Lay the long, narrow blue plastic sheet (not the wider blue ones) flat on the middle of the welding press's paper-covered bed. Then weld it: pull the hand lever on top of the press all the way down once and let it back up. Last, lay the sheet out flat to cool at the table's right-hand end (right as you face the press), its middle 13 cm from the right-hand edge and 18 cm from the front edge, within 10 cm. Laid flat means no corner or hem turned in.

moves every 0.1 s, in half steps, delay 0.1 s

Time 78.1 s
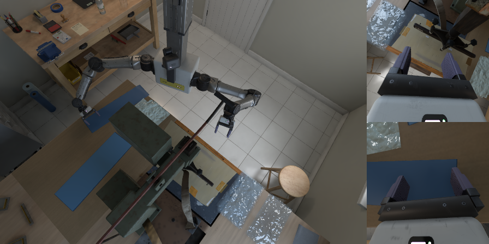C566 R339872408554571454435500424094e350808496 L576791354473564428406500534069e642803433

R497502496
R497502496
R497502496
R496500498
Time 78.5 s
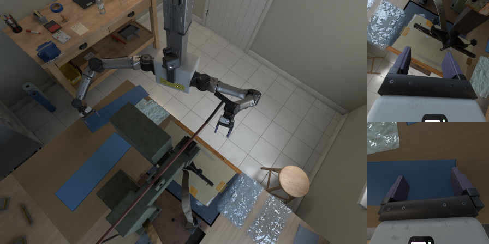C566 R338872408554571454435500424094e350808495 L576791354473564428406500534069e642803433

R497494501
R497482505
R497468510
R498452515
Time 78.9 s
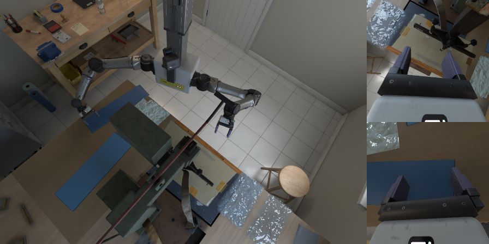C566 R338870408554571454435500424094e350807497 L576791354473564428406500534069e642803433

R501438519e499472534
R503426524502502501500
R504418530
R507414533503502504500
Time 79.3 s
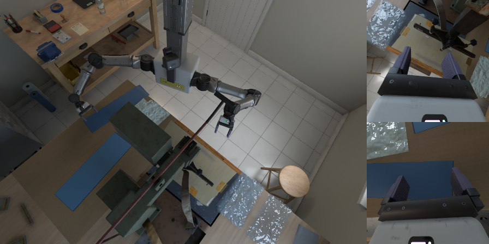C566 R338857412553571454435500424094e350803503 L576791354473564428406500534069e642803433

R508412532503502504500
R507420529504502502500
R505436523504502502500
R505454516
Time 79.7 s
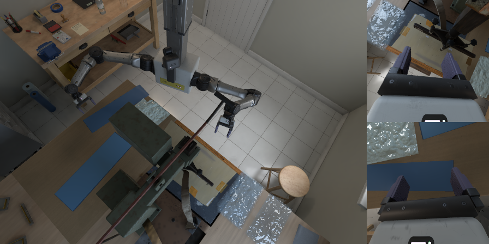C566 R339839419550573455433500426094e350800514 L576791354473564428406500534069e642803433

R501470510
R500488504500500500500
R502496501
hold
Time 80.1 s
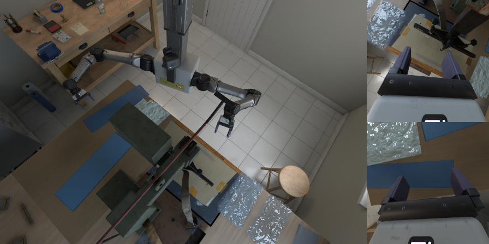C566 R340832422549574455433500426094e351800517 L576791354473564428406500534069e642803433

hold
hold
hold
hold
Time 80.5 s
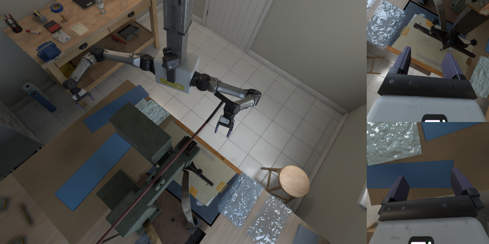C566 R340832422550574455433500426094e351800517 L576791354473564428406500534069e642803433

hold
hold
hold
hold
